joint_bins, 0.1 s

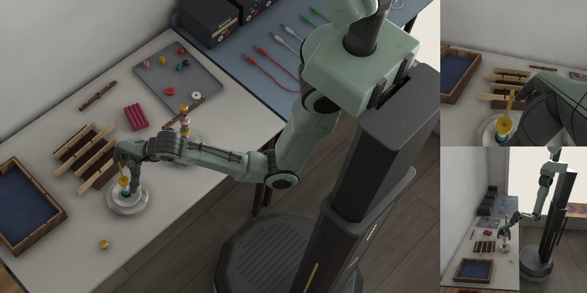R joints -46 3 117 -17 -86 64, 462 349 136, 0 40 -92, 97 -24 -11, 67, tips 20 -3 149, 20 114 150, 8 52 90, -13 48 80. Torso joints 666. Base. Camera -325 785 1726, 35 -38 -85, -71 -70 2

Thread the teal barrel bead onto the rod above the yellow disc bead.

137 130 131 131 127 120 117 128 131 128 128 125 128 128 128 128 128 128 128 128 128 128 128
